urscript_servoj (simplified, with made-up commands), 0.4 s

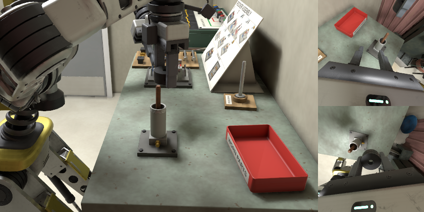R joints -41 130 71 103 -55 103 -150, 373 -230 223, 0 1 -100, 37 -93 -1, 49. L joints 150 30 -127 123 -44 19 -2, 374 -34 198, 29 -71 -65, -93 -38 0, 44. Torso joints 330. Base. Camera 350 -852 466, 1 89 -45, 100 -2 0
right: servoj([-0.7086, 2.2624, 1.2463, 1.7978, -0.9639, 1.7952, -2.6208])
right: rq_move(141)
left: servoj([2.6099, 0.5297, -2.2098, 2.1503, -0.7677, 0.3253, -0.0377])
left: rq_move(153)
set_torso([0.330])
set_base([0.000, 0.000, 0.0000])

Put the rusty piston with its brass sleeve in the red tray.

right: servoj([-0.6989, 2.1780, 1.2135, 1.7420, -1.0314, 1.8616, -2.6039])
right: rq_move(164)
left: servoj([2.7057, 0.2148, -2.2111, 2.1247, -0.7242, 0.1218, 0.1590])
set_base([0.000, 0.000, 0.0001])
